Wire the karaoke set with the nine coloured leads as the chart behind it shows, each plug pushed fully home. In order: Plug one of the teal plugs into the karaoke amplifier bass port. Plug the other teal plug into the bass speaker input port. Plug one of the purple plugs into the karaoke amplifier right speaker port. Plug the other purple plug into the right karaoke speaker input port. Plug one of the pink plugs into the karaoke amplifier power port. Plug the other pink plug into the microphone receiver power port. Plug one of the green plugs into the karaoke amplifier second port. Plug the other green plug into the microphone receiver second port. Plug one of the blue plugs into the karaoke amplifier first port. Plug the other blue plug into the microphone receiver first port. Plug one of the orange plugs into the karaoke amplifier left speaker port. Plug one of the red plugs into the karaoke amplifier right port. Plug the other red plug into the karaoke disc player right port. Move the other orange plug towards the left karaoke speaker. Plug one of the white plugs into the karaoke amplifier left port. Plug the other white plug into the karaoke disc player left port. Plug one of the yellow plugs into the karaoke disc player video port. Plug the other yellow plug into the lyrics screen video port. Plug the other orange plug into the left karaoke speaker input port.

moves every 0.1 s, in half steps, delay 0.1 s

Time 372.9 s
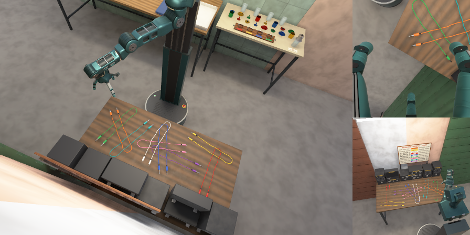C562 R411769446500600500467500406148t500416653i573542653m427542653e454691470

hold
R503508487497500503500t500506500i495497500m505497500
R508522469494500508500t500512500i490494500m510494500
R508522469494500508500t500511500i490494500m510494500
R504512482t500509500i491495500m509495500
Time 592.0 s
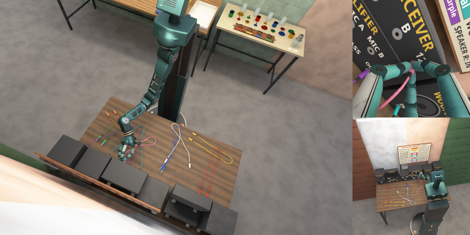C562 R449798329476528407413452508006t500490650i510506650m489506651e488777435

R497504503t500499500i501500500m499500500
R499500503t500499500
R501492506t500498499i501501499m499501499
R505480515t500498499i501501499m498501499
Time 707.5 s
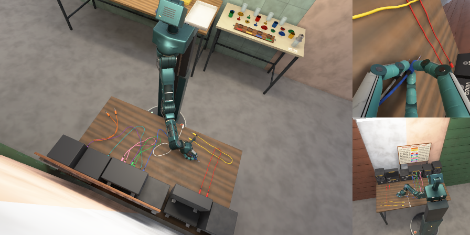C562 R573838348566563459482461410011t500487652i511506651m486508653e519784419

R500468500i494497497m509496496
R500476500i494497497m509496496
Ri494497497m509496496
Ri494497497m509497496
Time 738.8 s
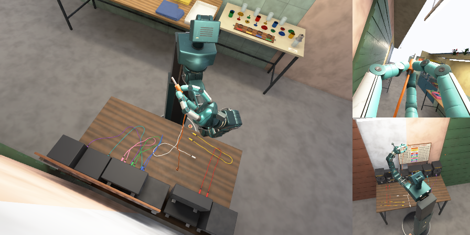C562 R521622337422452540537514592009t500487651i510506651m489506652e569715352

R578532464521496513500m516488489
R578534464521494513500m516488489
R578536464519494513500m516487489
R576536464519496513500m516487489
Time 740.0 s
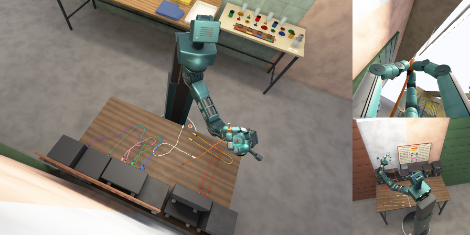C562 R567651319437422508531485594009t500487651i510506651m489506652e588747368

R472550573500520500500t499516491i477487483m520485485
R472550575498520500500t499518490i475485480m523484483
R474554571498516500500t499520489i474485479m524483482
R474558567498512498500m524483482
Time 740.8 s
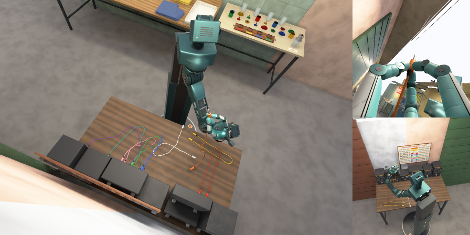C562 R558675346440422519547485587008t500487651i510506650m489506652e581771384

R481574553t499519489m523483482
R481574553t499519489m523483482
R481576553t499519489m523483482
R479576553t499519489m523483482
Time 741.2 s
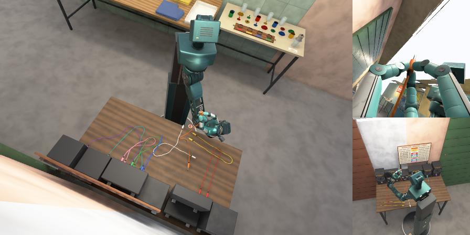C562 R554692358440422519547485587008t500487651i510506650m489506652e573784399

R480578539500502496500t499519489m523483482
R479582517504504492500t499519489m523483482
R480586497509506488500t499519489m523483482
R481588487513508487500t499519489m523483482
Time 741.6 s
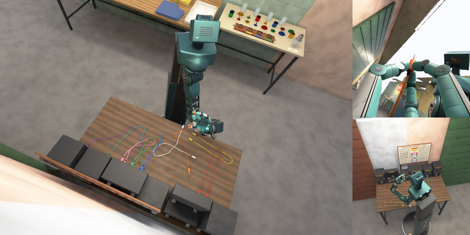C562 R549709366438423518547483586008t500487651i510506650m489506652e565792413

R481590483515510487500t499519489m523483482
R479590481517510489500t499519489m523483482
R477588483521508491500t499519489m523483482
R477588483520508495500t499519489m523483482
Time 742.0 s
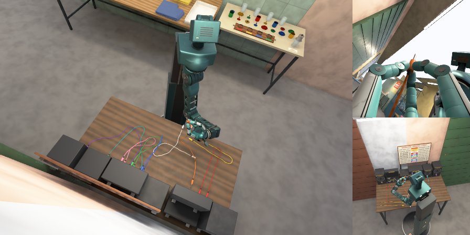C562 R545729362433427515551469580008t500487651i510506650m489506652e560794419

R479588483520508499500t499519489m523483482
R479590483520508503500t499519489m523483482
R479584483518508505500t499519489m523483482
R481578485516506507500t499519489m523482482
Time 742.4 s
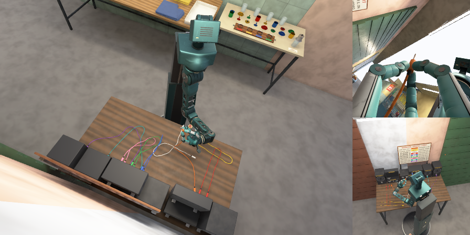C562 R539750358434425506557457570008t500487651i510506650m489506652e556795424

R485578485512498501500t499519489m523482482
R487582485507488488500t499519489m523482482
R489578485503482478500t499519489m523482482
R491566483503476474500t499519489m523482482
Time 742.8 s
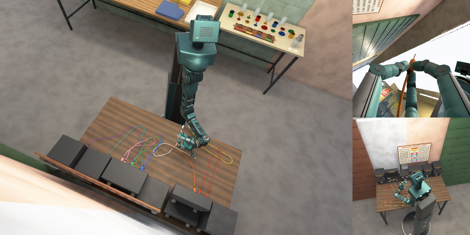C562 R536766355434425500555451568008t500487651i510506650m489506652e555795426

R489556481503474474500t499519489m523482482
R489550483505474474500t499519489m523482482
R487546483505474474500t499513493i481488486m516486489
R487546481505474472500t499513493i482489487m515486489
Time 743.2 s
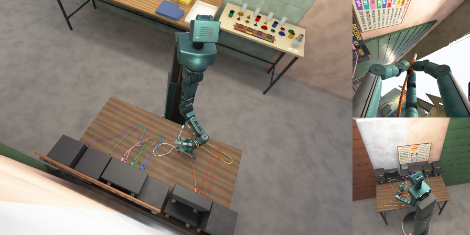C562 R533781350421441482528440575008t500487651i510506650m489506652e552796432

R485544481507476474500t499513493i482489487m515486489
R487544481507474474500t499513493i482489487m515486489
R487544481507474474500t499513493i482489487m515486489
R485544481507474474500t499513493i482489487m515486489
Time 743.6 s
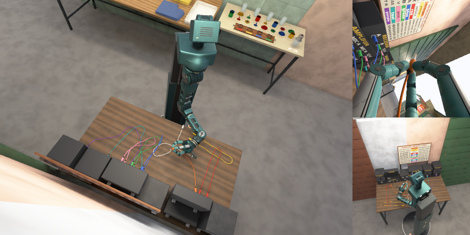C562 R530791345416459464501434575008t500487651i510506651m489506652e548796438

R485544481507474474500t499513493i482489487m515486489
R485544479507474474500t499516491i479487484m518485486
R485544479509474474500t499518490i477486482m521483484
R485546479509474474500t499516491i479487484m518485486
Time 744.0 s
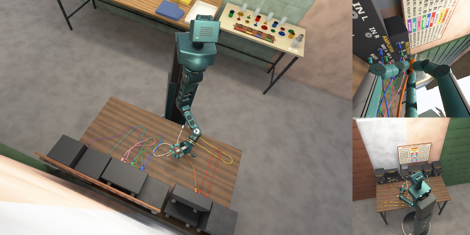C562 R528800341418475449478432570008t500487651i510506651m489506652e546796444

R485546479509474474500t499518490i477486482m520483484
R483546477511474477500t499520488i475485479m523482481
R483544477511476479500t499520488i475485479m523482481
R485540477509478478500t499520488i475485479m523482481
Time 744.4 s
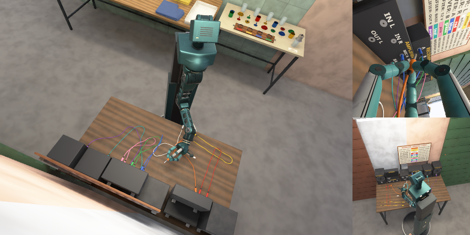C562 R524812335428496431450434556008t500487651i509505650m489506651e548795450

R485540479509480478500t499520489i475485480m523482482
R485538477509480480500t499520489m523482482
R485538475509480480500t499517490i478487483m519484485
R484542471509478480500t499513493i482489487m515486489
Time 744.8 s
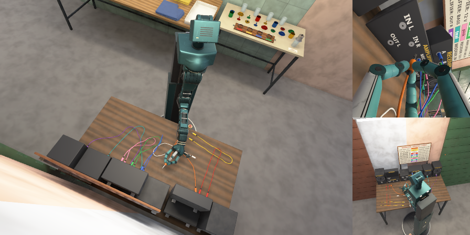C562 R521820331437509423436438545008t500487651i509505650m489506651e550795449

R482550465511474479500t499513493i482489487m515486489
R480548457509474478500t499513493i482489487m515486489
R478542453509478480500t499515492i481488486m516485488
R482530463507486486500t499517490i479487483m519484485
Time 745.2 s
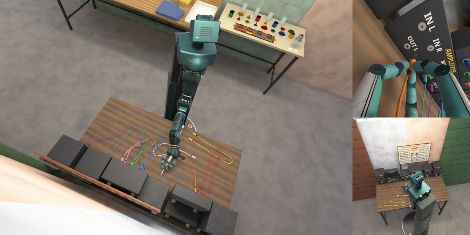C562 R517831322456525414419448527008t500487651i510506650m489506652e549796435

R491514483t499515492i481488486m516485488
Rt500514492i483490489m519489487
R502500502
hold
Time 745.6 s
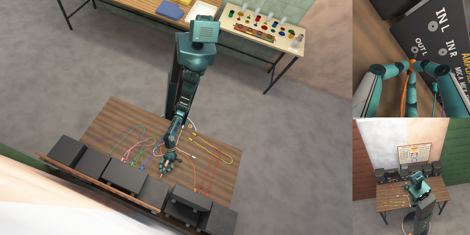C562 R515834318461528413416451522008t500487651i510506650m489506652e548796432

hold
hold
R495504488502498498500
R489508477502496496500
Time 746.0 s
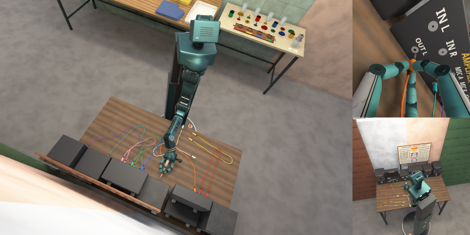C562 R515834318460528413416451522008t500487651i510506651m489506652e548796432

R491506479
hold
hold
hold
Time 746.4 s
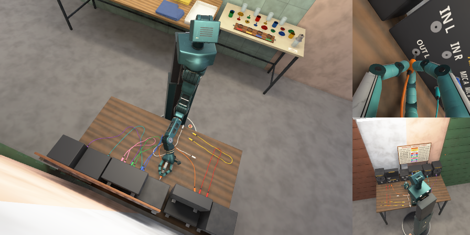C562 R513836315462530412415452520008t500487651i510506651m489506652e546796428

R500500502
hold
R498502498
R498502492
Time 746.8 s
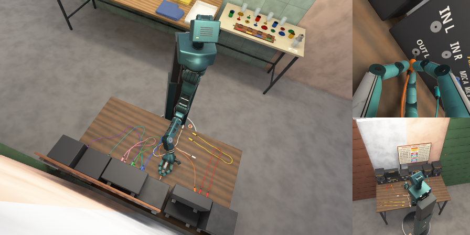C562 R513836315462530412415452520008t500487651i510506651m489506652e546796428

R499500490
R498500492
R496500492
R495500490
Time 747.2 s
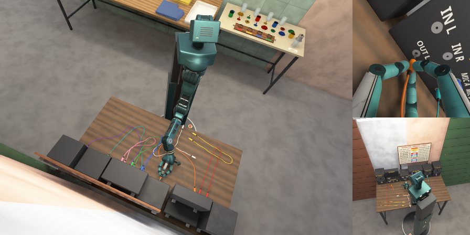C562 R513836313462530412415452520008t500487651i510506651m489506652e545795426

R496500492
hold
R500500500
hold
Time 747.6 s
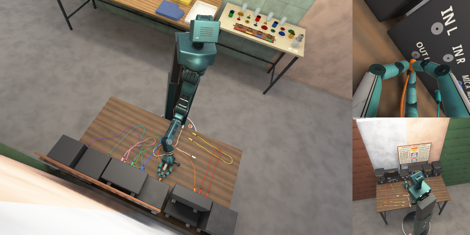C562 R512836312462530412415452520008t500487651i510506651m489506652e545795425

hold
R498500496
R496500492
R497498490
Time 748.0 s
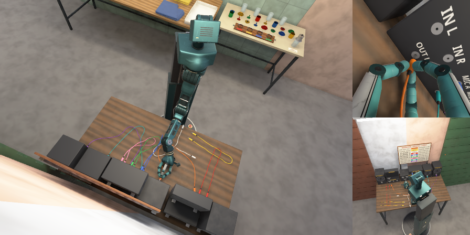C562 R512836311462530412415452520008t500487651i510506651m489506652e545795425

R496498492
R496500492
R495500490t500516491i480488486m522488485
R493500488t500519490i478487484m524486483
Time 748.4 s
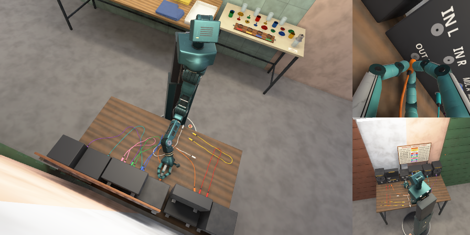C562 R512836310463530412414452520008t500487651i510506651m489506651e544795423

R493500486t500521488i475486481m526485480
R495500486
R495498488
R495498488
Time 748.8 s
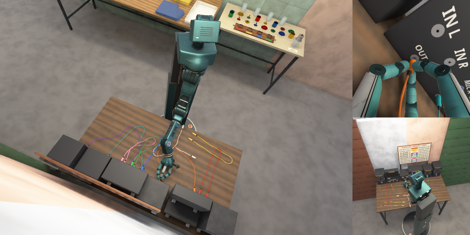C562 R511836308463530412414452520008t500487651i510505650m489506651e543794421

hold
hold
hold
R493498488
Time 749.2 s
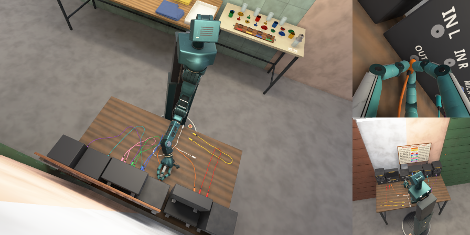C562 R511836308463530412414452520008t500487651i509505650m489506651e543794421

R491496485
R489496481
R489498479
R487500477
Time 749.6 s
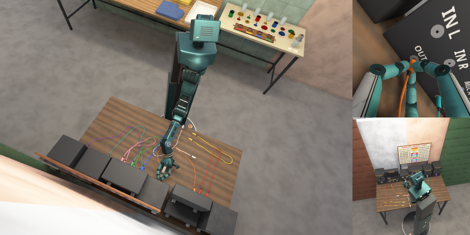C562 R511836307463530412414452520008t500487651i509505650m489506651e543794420

R489500479
R491498481
R491498481
hold
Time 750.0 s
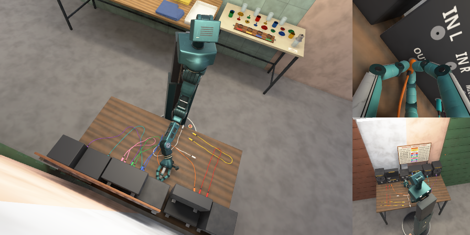C562 R510836305463530412414452520008t500487651i509505650m489506651e542794418

Ri476486483
hold
hold
hold
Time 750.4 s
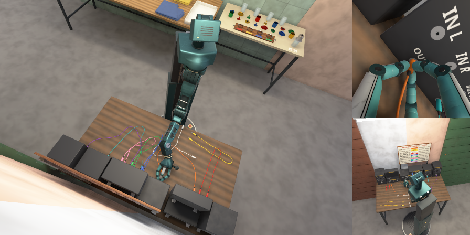C562 R510836305463530412414452520008t500487651i509505650m489506651e542794418

hold
R496498494t500511495i487493493m514492492
R498498500t500500501i499500500m501500500
R498498502t500499500i501500500m499500500
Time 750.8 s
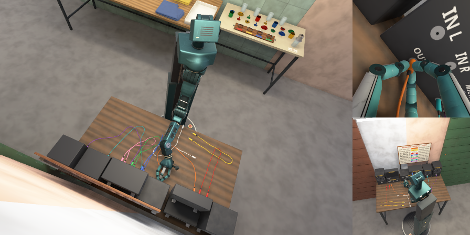C562 R510836306463530412414452520010t500486652i510506651m488507652e542794419

R500496502t500499499i501501499
R502490506t500499499i501501499m499501499
R505480514t500499499i502501499m498501499
R510464529t500498499i503502500m498501499
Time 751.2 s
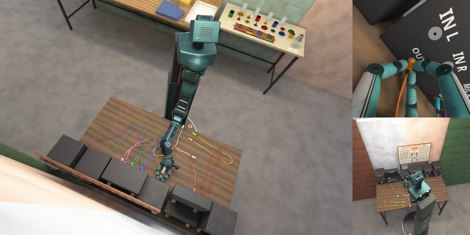C562 R510834307462530412415452520015t500483652i512507650m486508651e543794421

R522456539t500501499i500500501m500500499
R546456539502500498500i501501501m499501500
R573466528506500498500t500500501i502501501m499501501
R590480511508498496500t500499501i503502501
